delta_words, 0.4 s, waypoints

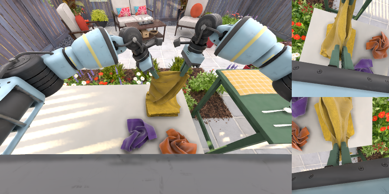R 185 324 416, -18 98 -1, -9 -1 100, 7. L 52 326 399, 53 85 4, 7 1 -100, 7. Base. Head 0 52. Camera 1363, 0 78 62, 100 0 0

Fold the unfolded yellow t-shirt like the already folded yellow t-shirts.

R right 0 tipaway 0 close 2 L left 1 tipaway 0 close 1 B500494500 E501500
